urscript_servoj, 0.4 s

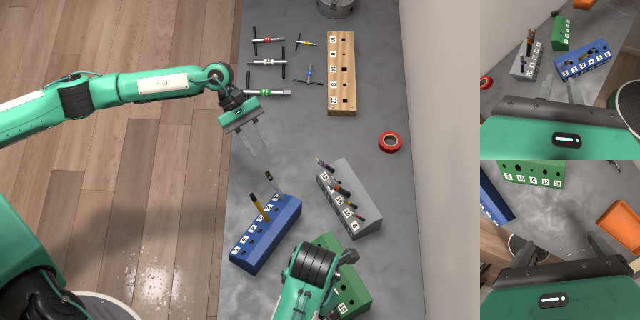R joints 44 73 -23 106 83 -115 24, 490 -514 238, 0 0 -100, 0 -100 0, 110. L joints 67 7 -59 57 -76 67 -81, 715 -119 155, -9 -83 -55, -92 28 -27, 30. Torso joints 612. Camera 103 -824 1573, 33 42 -84, 75 -66 -4
servoj([0.7677, 1.2720, -0.3928, 1.8439, 1.4571, -2.0046, 0.4144]) # right
rq_move(0) # right
servoj([1.1755, 0.1280, -1.0378, 0.9983, -1.3252, 1.1732, -1.4120]) # left
rq_move(185) # left
set_torso([0.612])

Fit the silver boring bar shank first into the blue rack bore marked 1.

halt
